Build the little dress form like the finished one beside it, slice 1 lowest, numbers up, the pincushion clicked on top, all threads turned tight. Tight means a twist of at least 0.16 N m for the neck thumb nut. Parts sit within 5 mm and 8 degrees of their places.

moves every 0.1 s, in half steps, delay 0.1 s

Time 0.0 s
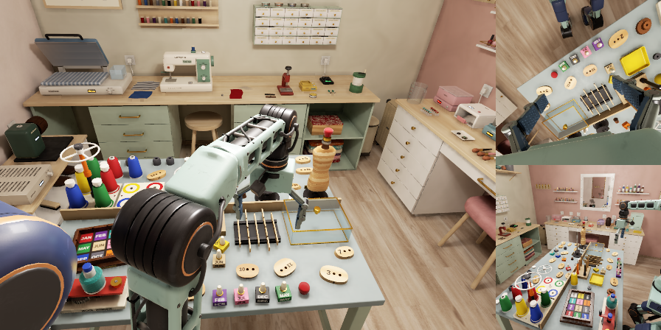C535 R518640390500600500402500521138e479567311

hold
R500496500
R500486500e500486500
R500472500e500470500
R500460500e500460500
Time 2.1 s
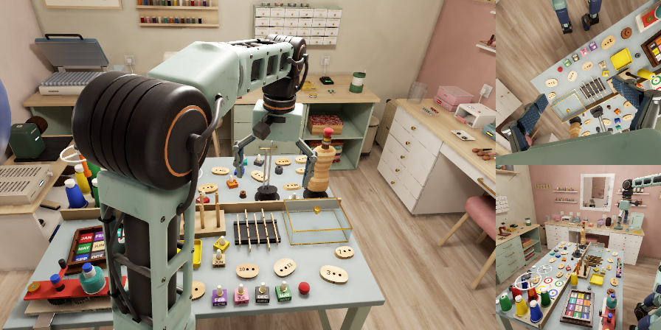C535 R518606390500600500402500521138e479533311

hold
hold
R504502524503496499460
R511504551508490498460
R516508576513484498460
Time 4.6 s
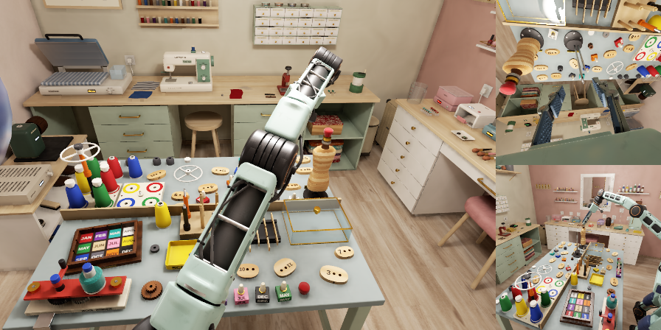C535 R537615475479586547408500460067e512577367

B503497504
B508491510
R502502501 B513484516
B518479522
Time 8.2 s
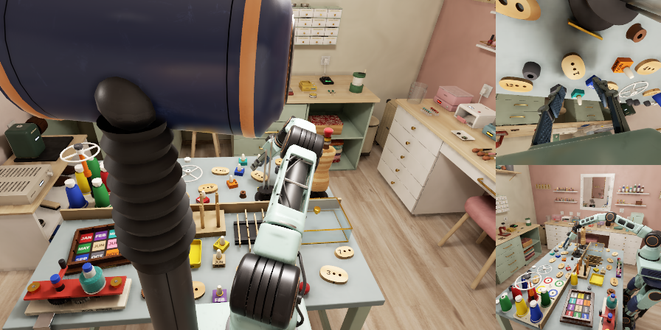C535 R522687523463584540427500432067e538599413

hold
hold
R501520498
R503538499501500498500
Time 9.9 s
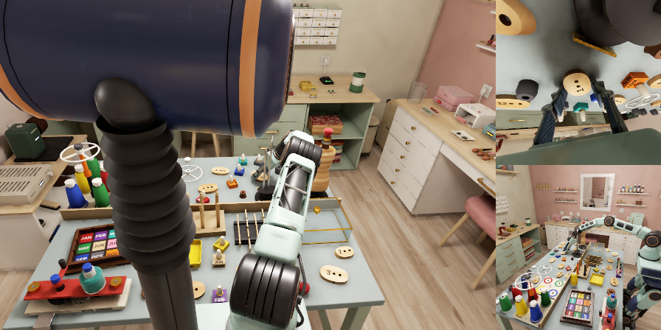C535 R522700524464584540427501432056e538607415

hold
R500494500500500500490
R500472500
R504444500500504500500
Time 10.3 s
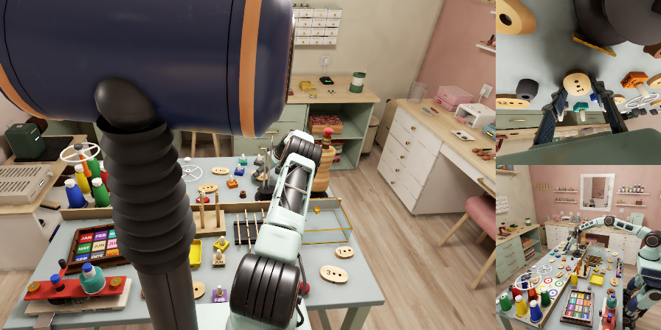C535 R522699523464584540427501432055e538606415

R514416504500516500500
R525402506497528501500
R529398506497534501500
R532400506500536500500
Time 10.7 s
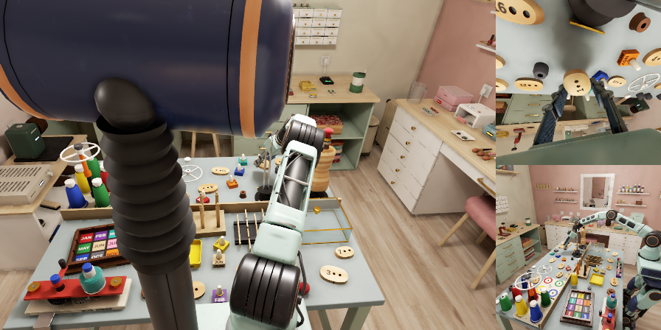C535 R526681525470584545417500444055e537593412

R534402507501538498500
R534400507498538499500
R532402508498538499500
R532402508500538500500
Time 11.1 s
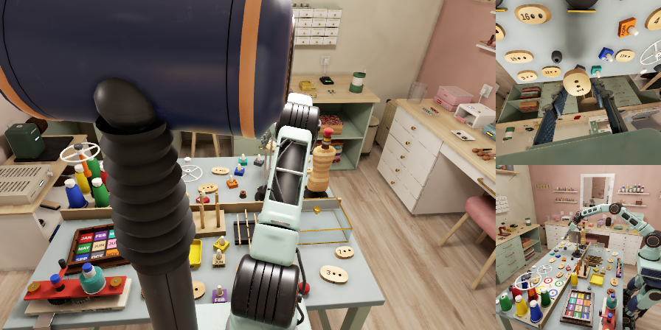C535 R533659526484584552405501470055e531578406

R532404506500538500500
R531406503500538500500
R526418500500538500500
R523422498501538498500
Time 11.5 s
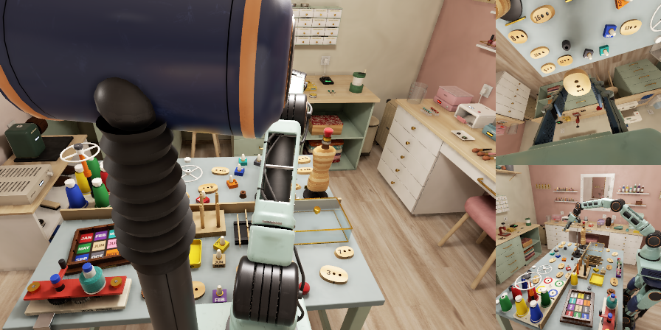C535 R540637527499584555400500499055e524571403

R517436492499538497500
R515440488500538500500
R512452484500538500500
R510458480500538500500
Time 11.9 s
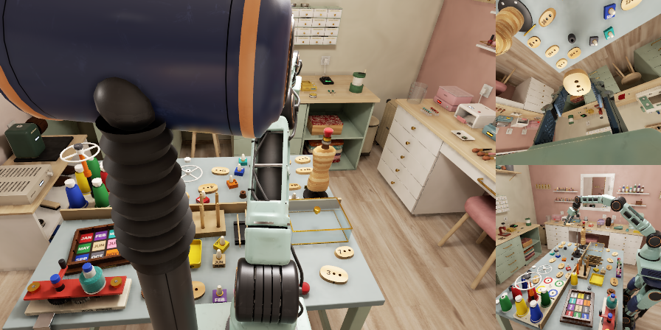C535 R544623525515584553404500527055e517568402

R505466477500538500500
R502468473500538500500
R502474471498538499500
R501480468498538499500
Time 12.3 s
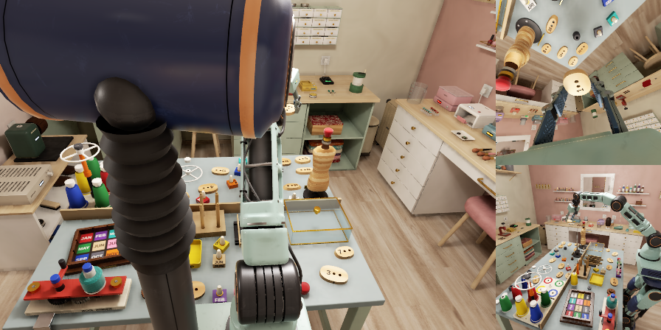C535 R545615520529583547415500553055e510566401

R498488466498538499500
R493490462500538500500
R489496460500538500500
R490500459498538499500
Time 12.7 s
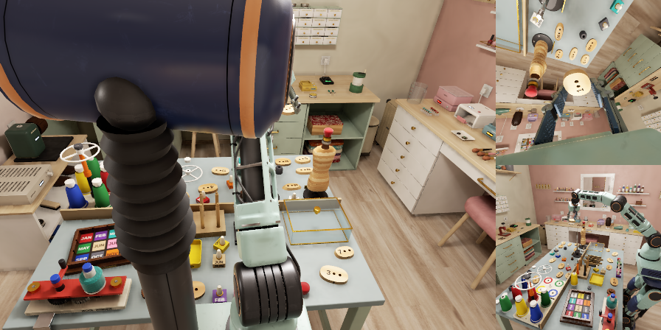C535 R544613512541583536434500575055e503566400

R490504456498538499500
R488508455500538500500
R485510453500540500500
R483514452500538500500
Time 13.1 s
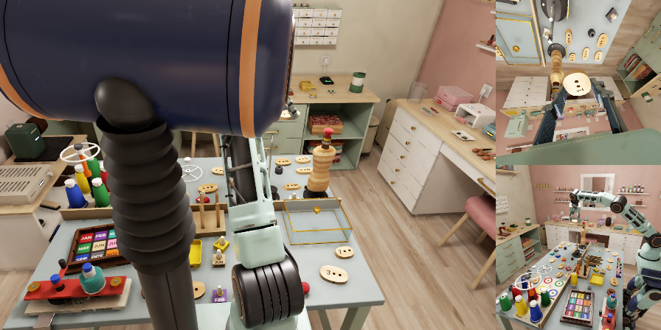C535 R541614502550583523458500591055e497566399

R483518452498538499500e468512502
R483516452498536499500
R483516463499528502500
R491510473499520502500
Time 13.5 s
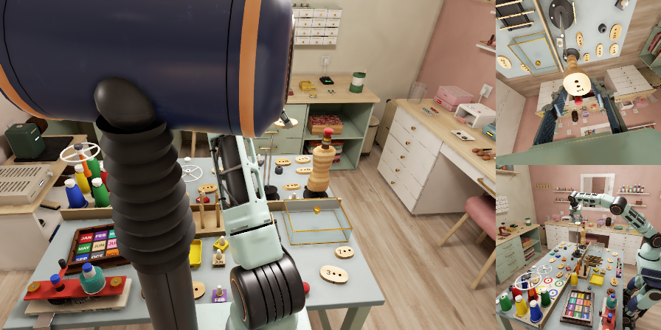C535 R537617492555583509485499599055e490568399

R497504486
R498502496498504499500
R500500500
hold
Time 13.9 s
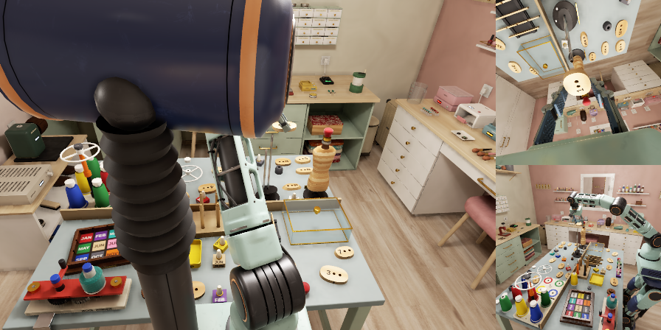C535 R536618489555583504492500600055e489568399

hold
hold
R482502498502498501500
R463504496
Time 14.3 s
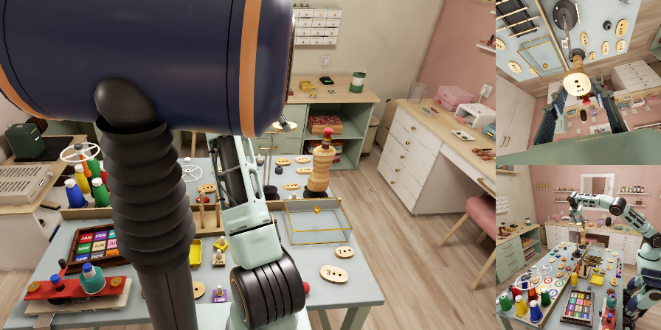C535 R537618489555583504492500600055e489569399

R454506495
R456508499
R472516499
R488520500
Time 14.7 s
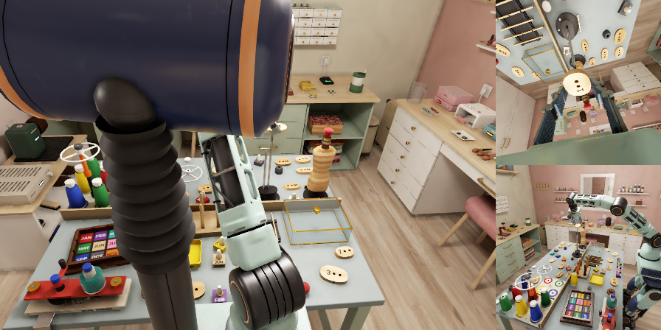C535 R527620489555583506491499600055e485568397

R498514499
hold
hold
R500504500
R502510501
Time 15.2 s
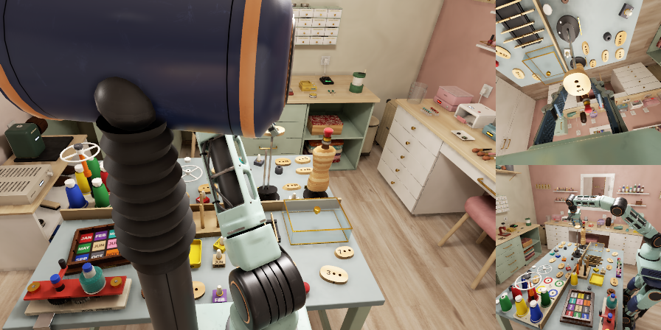C535 R526622488555583505491499600055e484568397

R500514500
R500516500
R500512500
R500508500
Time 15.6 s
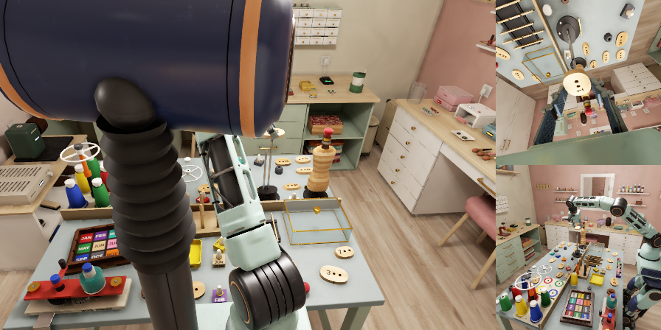C535 R527625489555583505491500600055e483569397

hold
hold
hold
R500508500
R500516500
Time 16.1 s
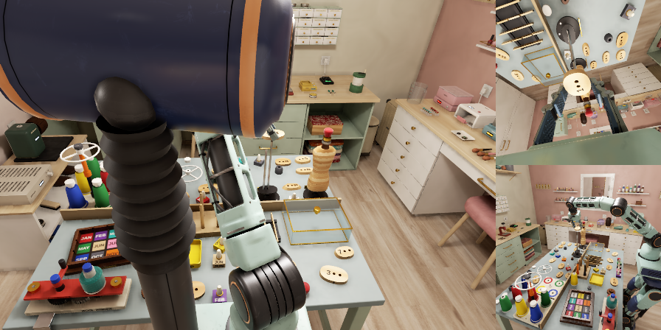C535 R527626489555583505491499600055e483569397

R498522499
R498522499
R498518499
R500512500
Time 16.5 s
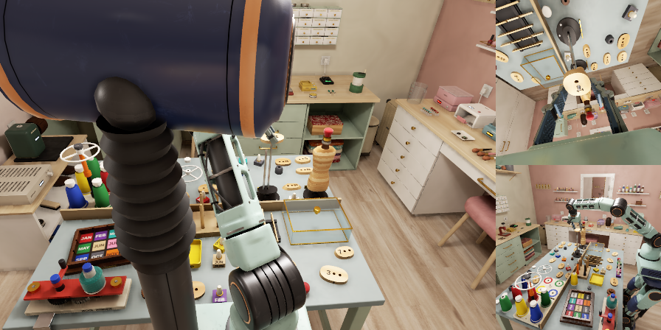C535 R526630488555583505491500600055e482569397

R502504501
R502502501
R503502502
R502502504
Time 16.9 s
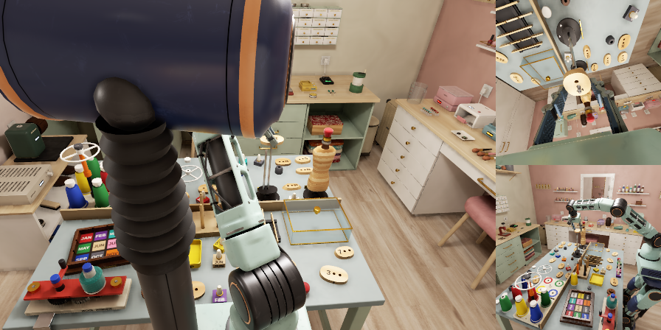C535 R526631488555583505491499600055e482570397

R502500504
hold
R502502501
R500504500
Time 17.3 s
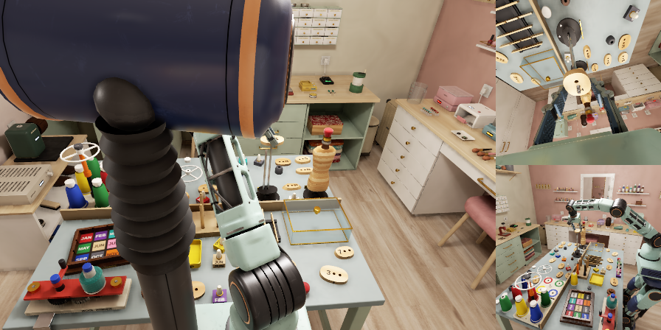C535 R527632489555584505491500600055e482570398

hold
hold
hold
R500518500
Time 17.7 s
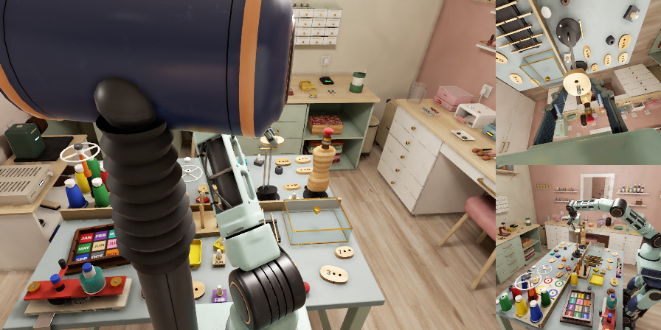C535 R527632489555584505491500600055e482570397

R500536500
R500540500
R500534500
R500538500
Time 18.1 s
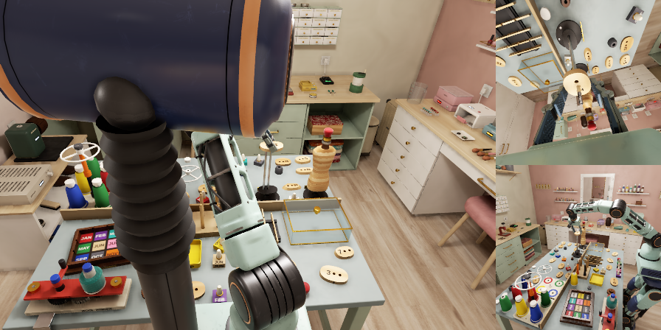C535 R527639489555583505491499600055e481571398

R500548500
R500568500
R500586500
R500598500
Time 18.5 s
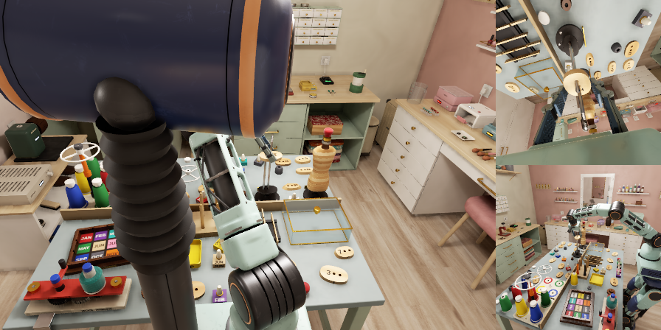C535 R527652489555583505491499600055e479574399

R499598502
R499598502
R499594502
R500586500
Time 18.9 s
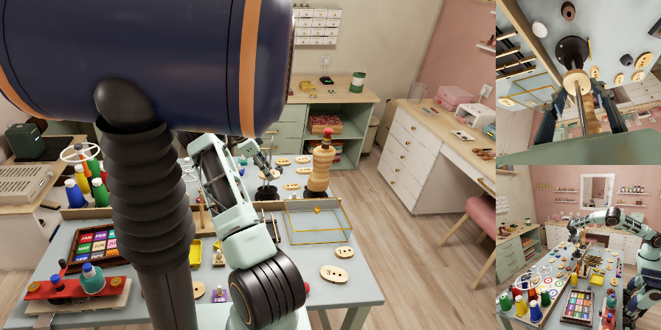C535 R527673489555583505491500600055e477583403

R500568500
R500544500
R499526502
R499510502
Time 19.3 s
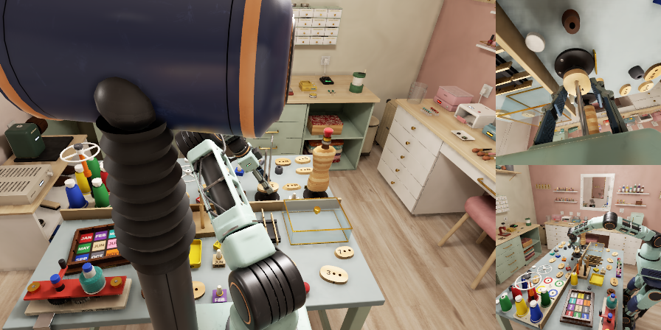C535 R527687489555583505491500600055e475590406

hold
hold
R500504500502500501513
hold
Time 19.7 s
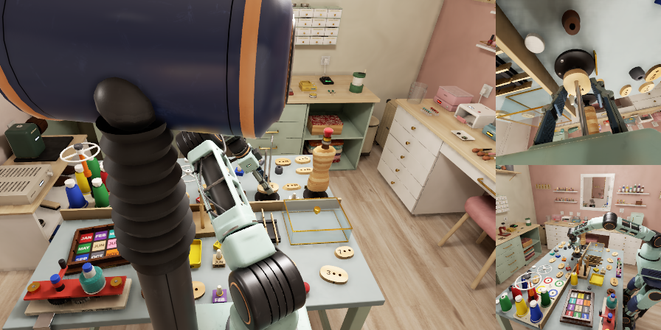C535 R527687489555583505491500600055e476591407

R500502500500500500500
hold
R493486500
R478466498
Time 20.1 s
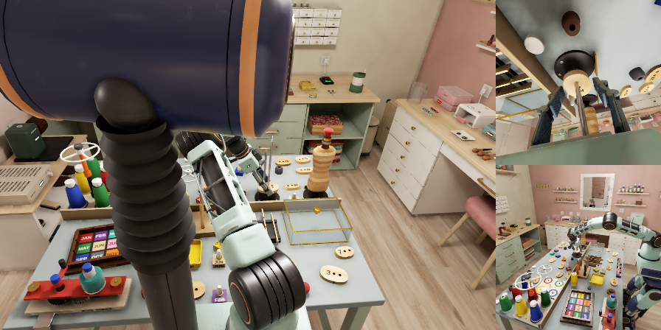C535 R527687489555584506491499600068e475591407

R462452481500500504500
R449446457498498515500
R447452434497498524500
R446464420497498531500
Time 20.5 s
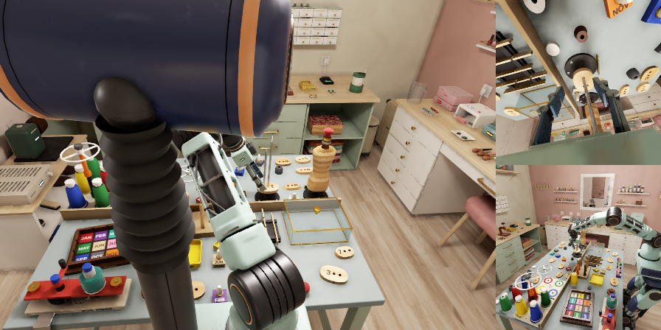C535 R518677482548588506490499599068e474582401

R448474413496498533500
R447474411495498535500
R447474408494498536500
R448474409494498536500
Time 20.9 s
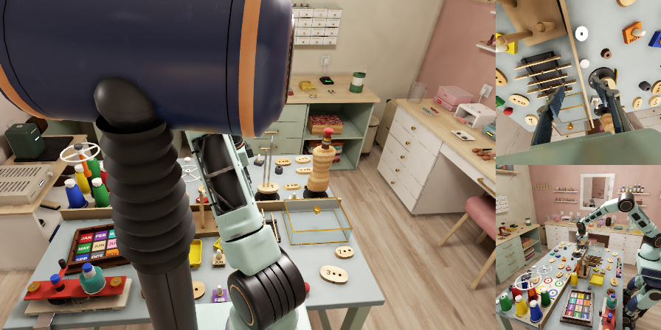C535 R506671463525597505488498599068e479560387

R449474412493500534500
R447474411493500534500
R448474409494498536500
R448472409494498536500
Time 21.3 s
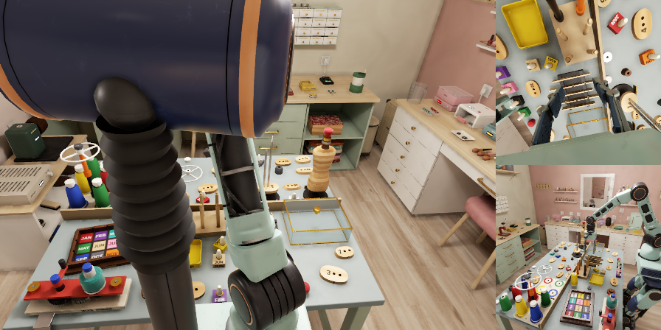C535 R495665443500600502487498599068e490546373

R448472409492498535500
R447472408492496535500
R449474412492496535500
R449474412492498535500
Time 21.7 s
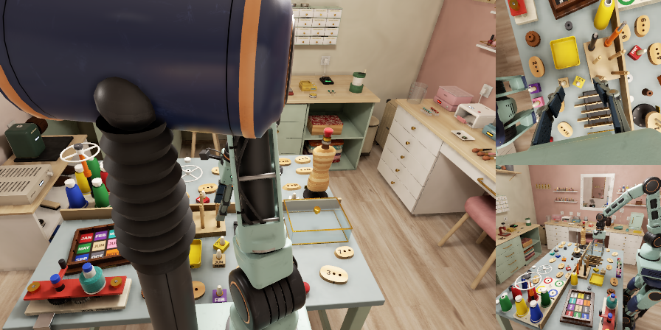C535 R483659423474596498485498599068e501537358

R454476422494498532500
R464480440494498525500
R479488466496498514500
R490496486
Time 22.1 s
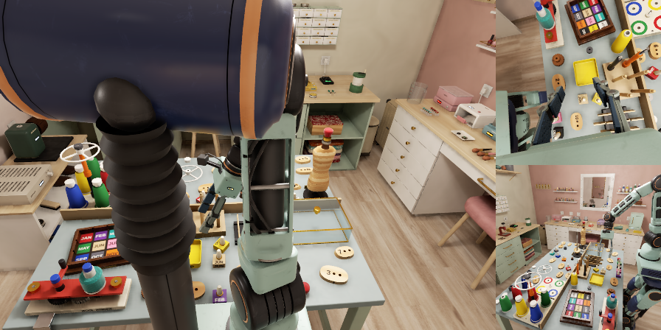C535 R474655408455589494484499599068e507534347

R499500497499500502500
hold
hold
B500502500
